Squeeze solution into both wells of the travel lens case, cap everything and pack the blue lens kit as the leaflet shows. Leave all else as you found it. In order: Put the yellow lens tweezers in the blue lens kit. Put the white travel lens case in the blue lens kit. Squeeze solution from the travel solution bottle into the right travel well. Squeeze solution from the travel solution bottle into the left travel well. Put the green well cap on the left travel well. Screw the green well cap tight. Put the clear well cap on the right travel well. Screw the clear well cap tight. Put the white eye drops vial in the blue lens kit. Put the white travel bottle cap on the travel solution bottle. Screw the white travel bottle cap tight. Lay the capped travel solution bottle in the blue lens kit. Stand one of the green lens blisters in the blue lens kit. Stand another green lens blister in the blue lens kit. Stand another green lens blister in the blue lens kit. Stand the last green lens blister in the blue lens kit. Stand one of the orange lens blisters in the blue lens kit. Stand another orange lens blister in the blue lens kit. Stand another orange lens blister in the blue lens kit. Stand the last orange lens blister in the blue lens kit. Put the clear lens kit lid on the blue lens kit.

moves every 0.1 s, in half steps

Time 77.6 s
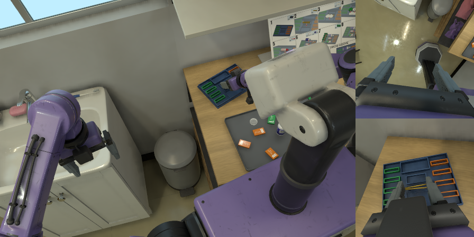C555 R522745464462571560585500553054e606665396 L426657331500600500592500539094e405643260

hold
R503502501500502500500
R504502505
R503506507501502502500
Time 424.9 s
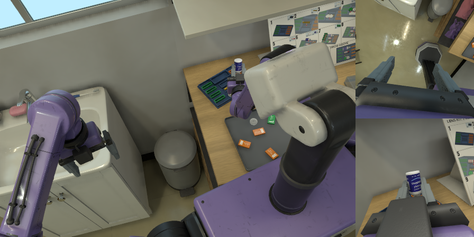C555 R532724466507503600600500493030e548644385 L426658331500600500592500539094e405643260

hold
hold
hold
hold
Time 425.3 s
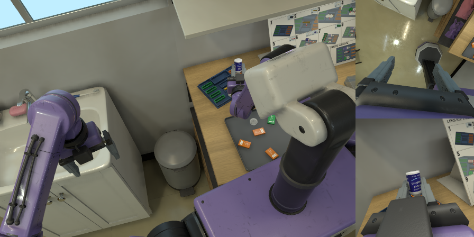C555 R532724466507503600600500493030e548644385 L426658331500600500592500539094e405643260

hold
hold
hold
hold
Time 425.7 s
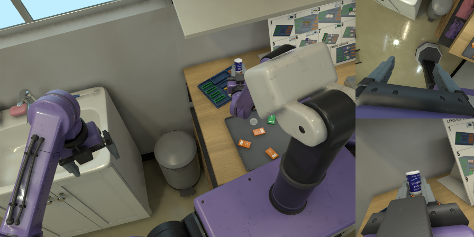C555 R532724466507503600600500493030e548644385 L426658331500600500592500539094e405643260

hold
hold
hold
hold
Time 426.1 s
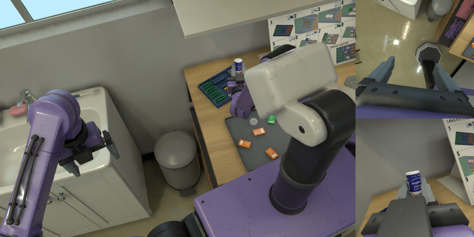C555 R532724466507503600600500493030e548644385 L426658331500600500592500539094e405643260

hold
hold
hold
hold
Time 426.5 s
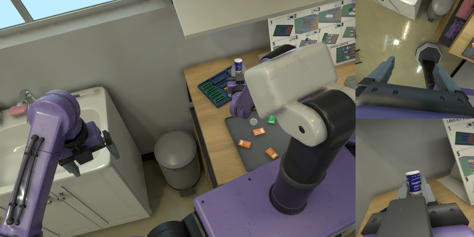C555 R532724466507503600600500493030e548644385 L426658331500600500592500539094e405643260

hold
hold
hold
hold
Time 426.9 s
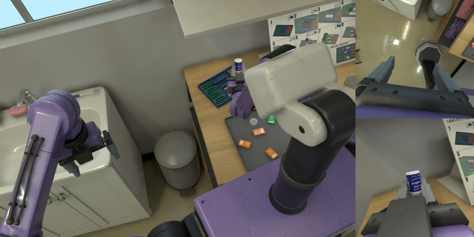C555 R532724466507503600600500493030e548644385 L426658331500600500592500539094e405643260

hold
hold
hold
hold
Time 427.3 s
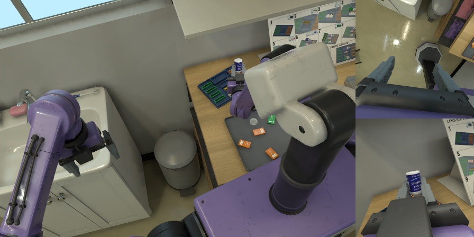C555 R532724466507503600600500493030e548644385 L426658331500600500592500539094e405643260

hold
hold
hold
hold
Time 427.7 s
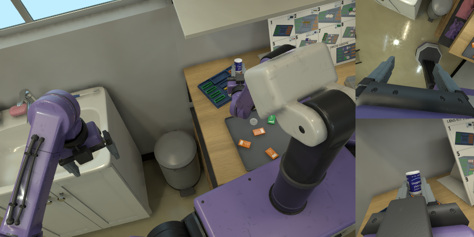C555 R532724466507503600600500493030e548644385 L426658331500600500592500539094e405643260

hold
hold
hold
hold
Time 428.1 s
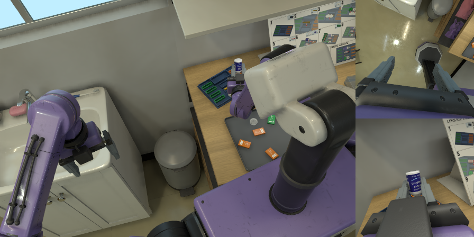C555 R532724466507503600600500493030e548644385 L426658331500600500592500539094e405643260

hold
hold
hold
hold
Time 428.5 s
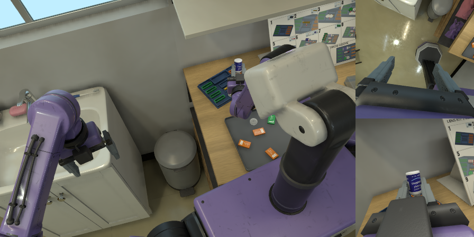C555 R532724466507503600600500493030e548644385 L426658331500600500592500539094e405643260

hold
hold
hold
hold
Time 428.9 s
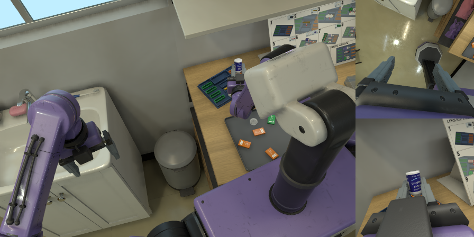C555 R532724466507503600600500493030e548644385 L426658331500600500592500539094e405643260

hold
hold
hold
hold
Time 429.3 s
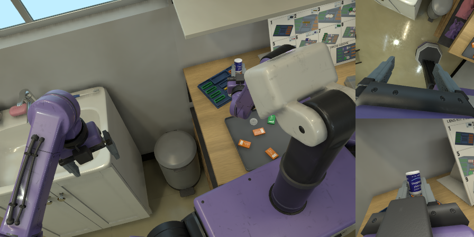C555 R532724466507503600600500493030e548644385 L426658331500600500592500539094e405643260

hold
hold
hold
hold
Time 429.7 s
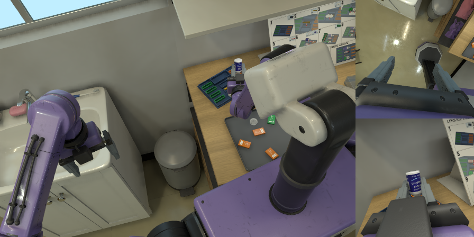C555 R532724466507503600600500493030e548644385 L426658331500600500592500539094e405643260

hold
hold
hold
hold
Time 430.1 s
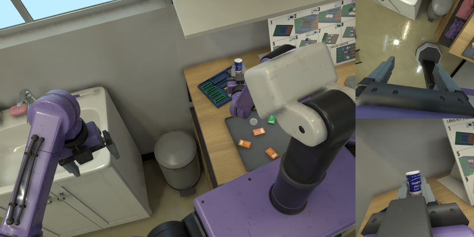C555 R532724466507503600600500493030e548644385 L426658331500600500592500539094e405643260

hold
hold
hold
hold
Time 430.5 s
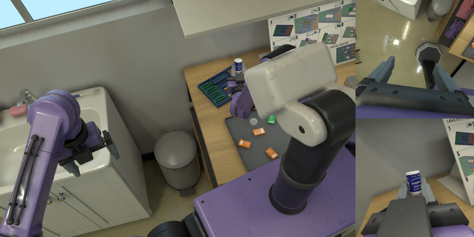C555 R532724466507503600600500493030e548644385 L426658331500600500592500539094e405643260

hold
hold
hold
hold
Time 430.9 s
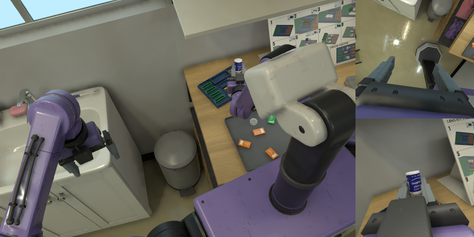C555 R532724466507503600600500493030e548644385 L426658331500600500592500539094e405643260

hold
hold
hold
hold
